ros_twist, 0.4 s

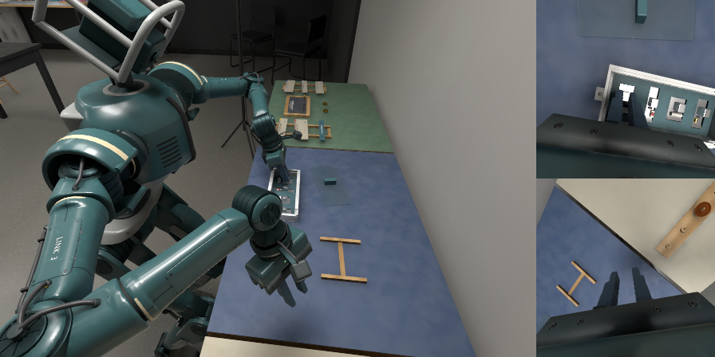R 449 -320 134, 34 -8 -94, -61 -78 -15, 24. L 401 176 26, 36 0 -93, 0 -100 0, 11. Base. Camera 433 -629 645, -9 78 -62, 99 12 0

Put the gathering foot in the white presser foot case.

right_twist: {linear: {x: 0.000, y: 0.000, z: 0.000}, angular: {x: 0.00, y: 0.00, z: 0.00}}
right_gripper: {position: 0.024}
left_twist: {linear: {x: 0.001, y: 0.000, z: 0.003}, angular: {x: 0.01, y: 0.00, z: 0.00}}
left_gripper: {position: 0.024}
cmd_vel: {linear: {x: 0.000, y: 0.000}, angular: {z: 0.000}}
